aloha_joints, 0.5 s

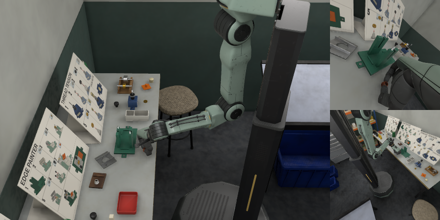R joints -43 -11 105 -37 -92 86, 403 134 8, 0 0 -100, 71 -71 0, 5, tips 22 37 129, 25 70 131, 8 53 80, -13 50 71. Torso joints 743. Base. Camera -103 1222 1313, 26 -70 -66, -94 -34 -1
[-0.749, -0.189, 1.832, -0.646, -1.606, 1.498, 0.04, 0.022, 0.037, 0.129, 0.025, 0.070, 0.131, 0.008, 0.053, 0.080, -0.013, 0.050, 0.071, 0.743, 0.000, 0.000, 0.000]

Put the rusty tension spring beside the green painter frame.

[-0.746, -0.184, 1.808, -0.640, -1.594, 1.511, 0.02, 0.023, 0.038, 0.128, 0.025, 0.069, 0.131, 0.008, 0.053, 0.080, -0.013, 0.050, 0.071, 0.743, 0.000, 0.000, 0.000]
